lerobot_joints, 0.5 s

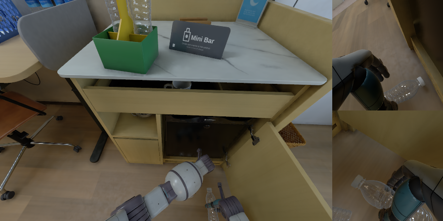R joints 15 23 -11 103 8 -73 108, 373 -276 133, 1 50 -87, 0 -87 -50, 47, tips 21 22 153, 30 90 155, 6 89 154. L joints 60 -7 -57 58 1 -99 156, 548 -128 133, 3 -17 -98, 21 -96 18, 66, tips 21 -15 153, 30 -101 154, 6 -102 155. Torso joints 168. Base. Head 3 49. Camera 295 4 1100, 66 3 -75, 5 -100 0
{"right_j1.pos": 14.7, "right_j2.pos": 22.7, "right_j3.pos": -11.4, "right_j4.pos": 102.8, "right_j5.pos": 7.8, "right_j6.pos": -73.0, "right_j7.pos": 108.4, "right_grip.pos": 39, "right_thumb_x.pos": 21.4, "right_thumb_y.pos": 22.0, "right_thumb_z.pos": 153.1, "right_index_x.pos": 29.5, "right_index_y.pos": 89.7, "right_index_z.pos": 154.6, "right_middle_x.pos": 6.0, "right_middle_y.pos": 88.8, "right_middle_z.pos": 154.1, "left_j1.pos": 59.8, "left_j2.pos": -7.0, "left_j3.pos": -57.0, "left_j4.pos": 58.2, "left_j5.pos": 1.0, "left_j6.pos": -98.8, "left_j7.pos": 156.5, "left_grip.pos": 56, "left_thumb_x.pos": 21.4, "left_thumb_y.pos": -14.8, "left_thumb_z.pos": 153.1, "left_index_x.pos": 29.7, "left_index_y.pos": -100.9, "left_index_z.pos": 154.4, "left_middle_x.pos": 6.2, "left_middle_y.pos": -101.7, "left_middle_z.pos": 154.9, "t1.pos": 168.4, "forward.pos": 0.0, "left.pos": 0.0, "turn_left.pos": 0.0, "pan.pos": 3.0, "tilt.pos": 48.7}

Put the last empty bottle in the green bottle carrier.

{"right_j1.pos": 14.7, "right_j2.pos": 22.7, "right_j3.pos": -11.3, "right_j4.pos": 102.9, "right_j5.pos": 7.8, "right_j6.pos": -73.0, "right_j7.pos": 108.4, "right_grip.pos": 27, "right_thumb_x.pos": 22.2, "right_thumb_y.pos": 39.5, "right_thumb_z.pos": 150.2, "right_index_x.pos": 29.4, "right_index_y.pos": 77.9, "right_index_z.pos": 152.5, "right_middle_x.pos": 6.1, "right_middle_y.pos": 83.1, "right_middle_z.pos": 152.4, "left_j1.pos": 65.9, "left_j2.pos": -9.0, "left_j3.pos": -70.2, "left_j4.pos": 42.2, "left_j5.pos": 13.1, "left_j6.pos": -86.5, "left_j7.pos": 162.1, "left_grip.pos": 60, "left_thumb_x.pos": 21.4, "left_thumb_y.pos": -12.4, "left_thumb_z.pos": 153.1, "left_index_x.pos": 29.7, "left_index_y.pos": -103.4, "left_index_z.pos": 154.4, "left_middle_x.pos": 6.2, "left_middle_y.pos": -103.7, "left_middle_z.pos": 153.9, "t1.pos": 168.0, "forward.pos": -0.1, "left.pos": 0.0, "turn_left.pos": 0.0, "pan.pos": 3.0, "tilt.pos": 48.6}
